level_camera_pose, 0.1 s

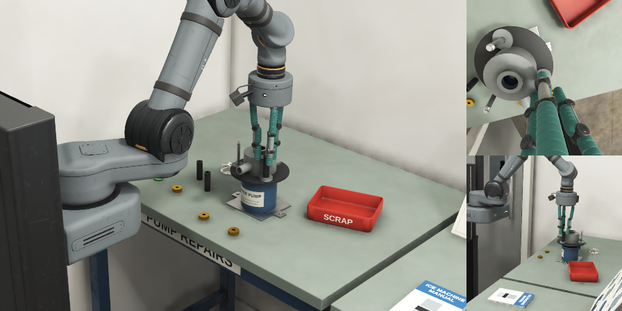R 93 753 1645, -1 100 0, 96 1 -29, 28. Base. Camera 912, 1 42 91, 100 -2 0
R523688661499600500596501471028 B500500500

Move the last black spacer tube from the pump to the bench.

R523688661499600500596501471012
